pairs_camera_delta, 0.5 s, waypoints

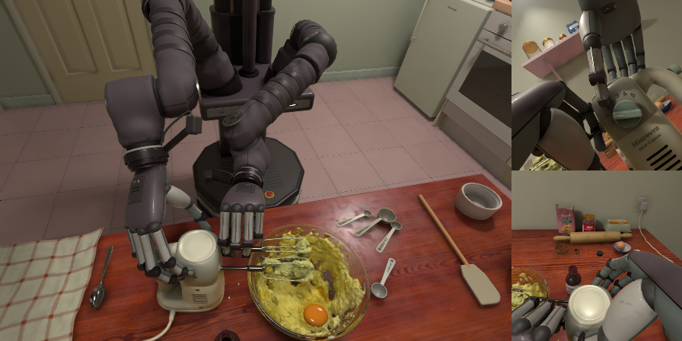R -100 126 481, 46 72 52, -25 66 -70, 68, tips 17 4 140, 23 84 140, 5 90 141, -12 85 136, -27 84 121. L -45 162 507, -6 98 -18, 6 19 98, 52, tips 21 43 127, 18 -25 117, 7 -23 81, -8 -24 116, -21 -30 56. Camera 586, 3 -71 -70

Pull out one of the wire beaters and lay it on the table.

R: position x=-11 y=+13 z=+11 rotation rx=+0.5 ry=+0.7 rz=+1.2 grip=-15 thumb thumb_x=+3 thumb_y=+57 thumb_z=-17 index index_x=-3 index_y=-33 index_z=-8 middle middle_x=+0 middle_y=-19 middle_z=-4 ring ring_x=+0 ring_y=-10 ring_z=-1 little little_x=+0 little_y=+0 little_z=+0 | L: position x=+23 y=-5 z=+1 rotation rx=+0.0 ry=-0.3 rz=-0.2 grip=-1 thumb thumb_x=+0 thumb_y=+0 thumb_z=+0 index index_x=-1 index_y=+7 index_z=-8 middle middle_x=-1 middle_y=-7 middle_z=+18 ring ring_x=+2 ring_y=+7 ring_z=-9 little little_x=+0 little_y=+0 little_z=+0
